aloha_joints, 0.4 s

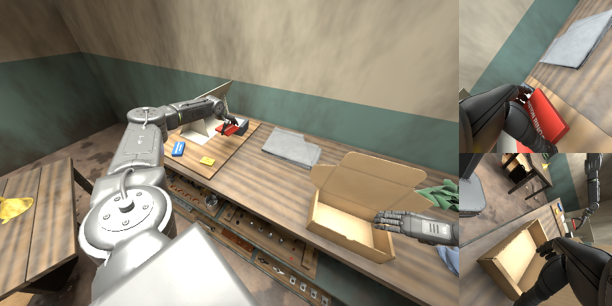R joints 80 41 -88 78 114 -57 -92, 592 -135 934, 40 7 -92, -34 94 -8, 81, tips 12 -10 103, 17 89 104, 3 90 105, -11 90 102, -23 88 86. L joints 81 73 -90 65 86 -42 -3, 571 583 947, 1 12 -99, -100 -8 -2, 81, tips 14 8 103, 19 -105 96, 1 -93 106, -14 -92 101, -26 -94 81. Torso joints 728. Base. Head 48 42. Camera 111 64 1405, 50 55 -67, 74 -67 0
[1.415, 1.270, -1.574, 1.130, 1.508, -0.737, -0.061, 1.00, 0.014, 0.008, 0.103, 0.019, -0.105, 0.096, 0.001, -0.093, 0.106, -0.014, -0.092, 0.101, -0.026, -0.094, 0.081, 1.393, 0.714, -1.537, 1.370, 1.983, -0.989, -1.603, 1.00, 0.012, -0.010, 0.103, 0.017, 0.089, 0.104, 0.003, 0.090, 0.105, -0.011, 0.090, 0.102, -0.023, 0.088, 0.086, 0.728, 0.000, 0.000, 0.000, 0.837, 0.731]

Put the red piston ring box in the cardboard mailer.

[1.392, 1.404, -1.570, 1.584, 1.339, -0.741, 0.122, 0.99, 0.010, -0.014, 0.105, 0.019, -0.106, 0.095, 0.002, -0.081, 0.108, -0.013, -0.079, 0.104, -0.027, -0.094, 0.082, 1.392, 0.713, -1.537, 1.368, 1.984, -0.990, -1.605, 1.00, 0.012, -0.010, 0.103, 0.017, 0.089, 0.104, 0.003, 0.089, 0.105, -0.011, 0.089, 0.102, -0.023, 0.088, 0.086, 0.728, 0.000, 0.000, 0.000, 0.834, 0.731]
